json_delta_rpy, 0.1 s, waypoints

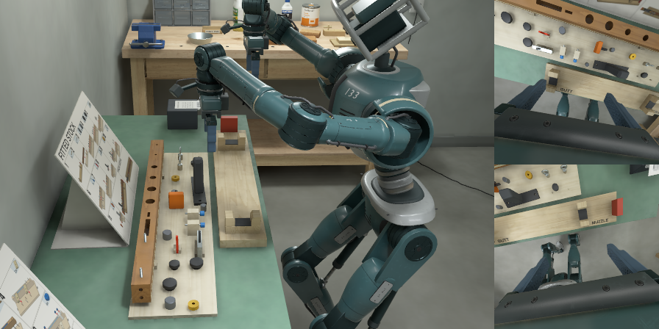R 350 -228 1163, 0 0 -100, 0 -100 0, 110. L 503 127 1117, 0 0 -100, 0 -100 0, 110. Base. Camera 590 1442 1733, -12 -88 -47, -99 12 3

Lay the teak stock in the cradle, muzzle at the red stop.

{"right": {"position": {"x": -1.0, "y": 0.6, "z": 0.6}, "rotation": {"roll": -0.1, "pitch": -0.1, "yaw": 0.0}}, "left": {"position": {"x": -0.9, "y": 0.6, "z": 0.6}, "rotation": {"roll": -0.1, "pitch": -0.1, "yaw": 0.0}}, "base": {"forward": 40.2, "left": -26.0, "turn_left": -2.0}}
